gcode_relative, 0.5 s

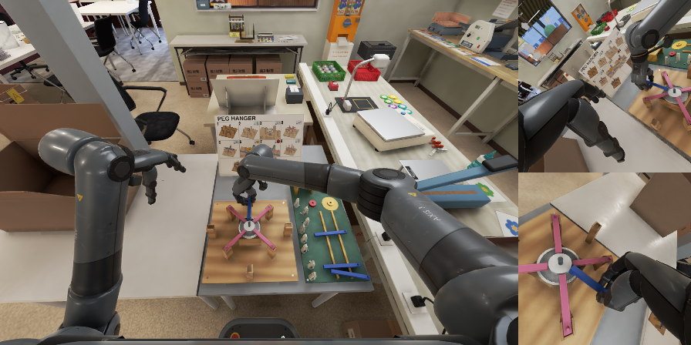R 552 38 109, -2 -30 -95, -3 95 -30, 8, tips 17 35 123, 25 60 124, 6 59 124, -13 42 56. L 459 254 342, -1 1 -100, -94 34 1, 96, tips 17 13 122, 29 -106 123, 6 -107 125, -18 -107 121. Base. Head 0 49. Camera 128 0 759, 66 0 -75, 0 -100 0

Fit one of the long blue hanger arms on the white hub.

T1 G91 G1 X0.2 Y-2.4 Z-11.0 A16.1 B-0.3 C2.0 S7.4
T1 M100 (thumb) -0.8 -9.3 3.0
T1 M100 (index) 0.1 5.5 1.5
T1 M100 (middle) 0.0 4.4 1.9
T1 M100 (ring) -0.1 -0.9 0.0
